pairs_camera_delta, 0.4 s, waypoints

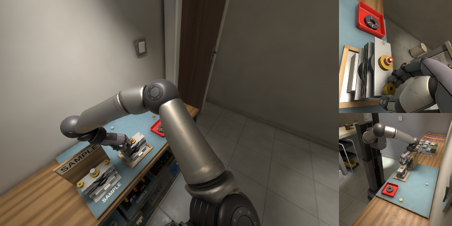R -203 150 524, 0 74 67, 97 -15 18, 24, tips 12 21 104, 20 58 105, 5 58 105, -8 34 55. Base. Camera 583, 0 -74 -67

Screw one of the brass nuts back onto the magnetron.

position x=+1 y=+0 z=+0 rotation rx=-0.1 ry=-43.1 rz=-38.8 grip=+1 thumb thumb_x=+0 thumb_y=+0 thumb_z=+0 index index_x=+0 index_y=-1 index_z=+0 middle middle_x=+0 middle_y=+0 middle_z=+0 ring ring_x=+0 ring_y=+0 ring_z=+0 | base forward=+0 left=+0 turn_left=+0.0
